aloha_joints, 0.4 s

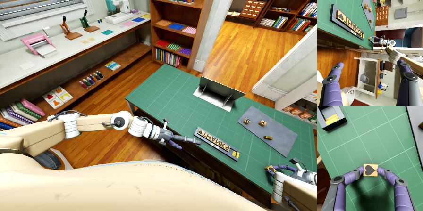R joints 22 16 99 68 -64 -100 24, 230 -576 886, 28 19 -94, 56 -83 0, 27, tips 0 -21 145, 0 23 146. L joints 35 26 -77 106 -27 -3 -144, 230 -94 1051, -8 -94 -34, -3 -34 94, 126, tips 0 75 146, 0 -74 147. Torso joints 684. Base. Head 10 55. Camera 85 10 1543, 56 10 -82, 17 -98 0
[0.617, 0.446, -1.352, 1.849, -0.477, -0.054, -2.506, 1.00, 0.000, 0.075, 0.146, 0.000, -0.074, 0.147, 0.376, 0.280, 1.732, 1.191, -1.115, -1.744, 0.411, 0.22, 0.000, -0.021, 0.145, 0.000, 0.023, 0.146, 0.684, 0.000, 0.000, 0.000, 0.175, 0.959]

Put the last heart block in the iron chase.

[0.617, 0.448, -1.351, 1.850, -0.478, -0.052, -2.505, 1.00, 0.000, 0.075, 0.146, 0.000, -0.074, 0.147, 0.584, 0.148, 1.907, 1.509, -1.220, -1.944, 0.245, 0.10, 0.000, 0.004, 0.134, 0.000, -0.015, 0.127, 0.684, 0.000, 0.000, 0.000, 0.173, 0.959]
